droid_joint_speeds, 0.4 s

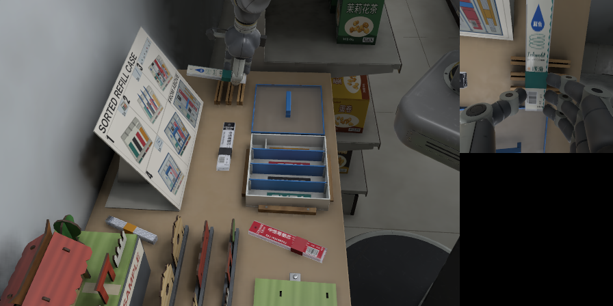R joints 34 65 52 96 117 -52 -60, 697 24 86, 22 -1 -97, 59 -79 15, 28, tips 0 -28 175, 30 23 178, 0 23 178, -30 23 178. Torso joints 851. Base. Camera -67 861 894, 49 -50 -71, -75 -66 -4

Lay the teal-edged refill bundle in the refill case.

[0.36, -0.44, -0.04, 1.08, -1.37, 0.48, 1.23, 0.91, 0.000, 0.000, 0.000, 0.000, 0.000, 0.000, 0.000, 0.000, 0.000, 0.000, 0.000, 0.000, -0.001, 0.000, 0.000, 0.000]
